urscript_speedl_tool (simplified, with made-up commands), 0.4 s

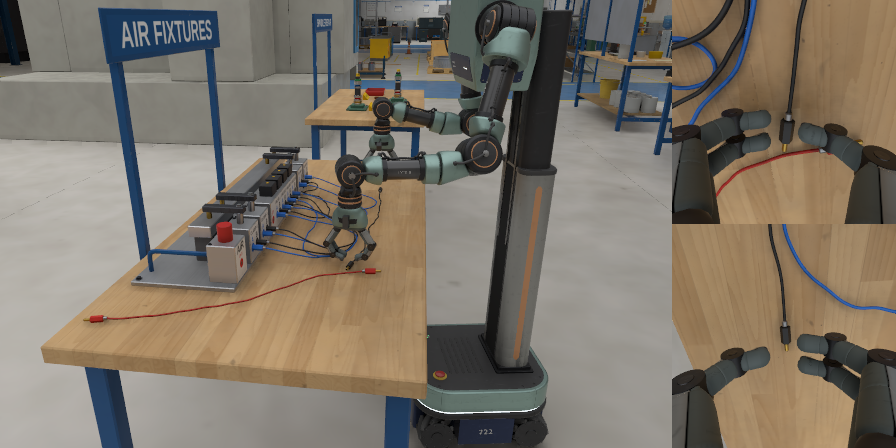R 158 525 1824, 0 100 0, -99 0 15, 23, tips 0 -21 130, 12 19 131, -12 20 131. L 31 578 1222, 0 100 0, 95 0 -30, 23, tips 0 21 130, 12 -19 131, -12 -19 130. Base. Camera 584, 0 37 93, 100 1 0

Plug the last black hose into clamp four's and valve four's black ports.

right: speedl(in_tool([-0.004, 0.008, 0.101, -0.01, 0.02, 0.06]), a=5)
right: rq_move(208)
right: set_thumb([0.000, 0.000, 0.000])
right: set_index([0.000, 0.000, 0.000])
right: set_middle([0.000, 0.000, 0.000])
left: speedl(in_tool([-0.004, 0.006, 0.019, 0.00, -0.02, 0.11]), a=5)
left: rq_move(208)
left: set_thumb([0.000, 0.000, 0.000])
left: set_index([0.000, 0.000, 0.000])
left: set_middle([0.000, 0.000, 0.000])
set_base([0.000, 0.000, 0.000])
